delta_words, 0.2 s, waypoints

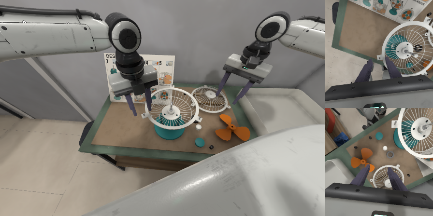R 291 350 346, -2 100 -2, -73 0 69, 67. L -81 337 263, 1 100 1, 91 -1 42, 49. Base. Head -21 51. Camera 579, 0 78 63, 100 0 0

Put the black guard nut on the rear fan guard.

R left 25 down 47 away 5 tipaway 1 tipright 1 L left 31 up 7 near 17 tipaway 0 B500500500
